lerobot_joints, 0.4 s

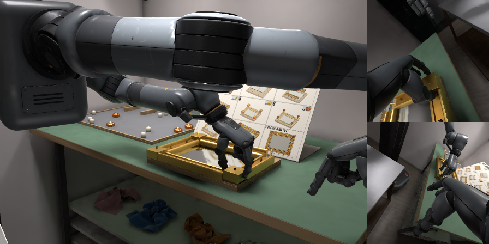R joints 33 87 -38 70 128 -94 -104, 456 -526 104, -1 1 -100, -10 100 1, 71, tips 17 -13 122, 29 105 124, 6 43 75, -13 40 67. L joints 56 13 -72 95 35 -61 29, 473 -214 49, 8 3 -100, -47 88 -1, 24, tips 16 -19 123, 26 -73 125, 6 -45 64, -14 -43 56. Torso joints 626. Base. Camera -112 -860 393, 53 81 -25, 84 -55 1
{"right_j1.pos": 33.3, "right_j2.pos": 86.6, "right_j3.pos": -38.0, "right_j4.pos": 70.3, "right_j5.pos": 128.0, "right_j6.pos": -94.3, "right_j7.pos": -104.5, "right_grip.pos": 73, "right_thumb_x.pos": 17.0, "right_thumb_y.pos": -12.8, "right_thumb_z.pos": 121.9, "right_index_x.pos": 29.0, "right_index_y.pos": 105.1, "right_index_z.pos": 123.8, "right_middle_x.pos": 5.6, "right_middle_y.pos": 43.4, "right_middle_z.pos": 75.1, "right_ring_x.pos": -13.1, "right_ring_y.pos": 39.9, "right_ring_z.pos": 66.7, "left_j1.pos": 56.0, "left_j2.pos": 12.9, "left_j3.pos": -72.0, "left_j4.pos": 95.5, "left_j5.pos": 34.5, "left_j6.pos": -61.4, "left_j7.pos": 29.4, "left_grip.pos": 25, "left_thumb_x.pos": 16.2, "left_thumb_y.pos": -18.7, "left_thumb_z.pos": 123.4, "left_index_x.pos": 25.9, "left_index_y.pos": -73.2, "left_index_z.pos": 124.9, "left_middle_x.pos": 5.6, "left_middle_y.pos": -44.7, "left_middle_z.pos": 63.7, "left_ring_x.pos": -13.5, "left_ring_y.pos": -42.6, "left_ring_z.pos": 56.4, "t1.pos": 625.8, "forward.pos": 0.0, "left.pos": 0.0, "turn_left.pos": 0.0}

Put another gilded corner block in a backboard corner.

{"right_j1.pos": 33.5, "right_j2.pos": 86.3, "right_j3.pos": -38.0, "right_j4.pos": 69.9, "right_j5.pos": 127.8, "right_j6.pos": -94.5, "right_j7.pos": -104.6, "right_grip.pos": 73, "right_thumb_x.pos": 17.1, "right_thumb_y.pos": -12.5, "right_thumb_z.pos": 122.1, "right_index_x.pos": 28.8, "right_index_y.pos": 104.8, "right_index_z.pos": 123.8, "right_middle_x.pos": 5.6, "right_middle_y.pos": 43.4, "right_middle_z.pos": 75.0, "right_ring_x.pos": -13.1, "right_ring_y.pos": 39.9, "right_ring_z.pos": 66.6, "left_j1.pos": 55.7, "left_j2.pos": 12.6, "left_j3.pos": -72.4, "left_j4.pos": 94.6, "left_j5.pos": 34.2, "left_j6.pos": -60.7, "left_j7.pos": 29.2, "left_grip.pos": 9, "left_thumb_x.pos": 20.1, "left_thumb_y.pos": -40.5, "left_thumb_z.pos": 118.6, "left_index_x.pos": 23.9, "left_index_y.pos": -54.4, "left_index_z.pos": 120.0, "left_middle_x.pos": 5.6, "left_middle_y.pos": -44.8, "left_middle_z.pos": 63.7, "left_ring_x.pos": -13.4, "left_ring_y.pos": -42.7, "left_ring_z.pos": 56.3, "t1.pos": 625.7, "forward.pos": 0.0, "left.pos": 0.0, "turn_left.pos": 0.0}
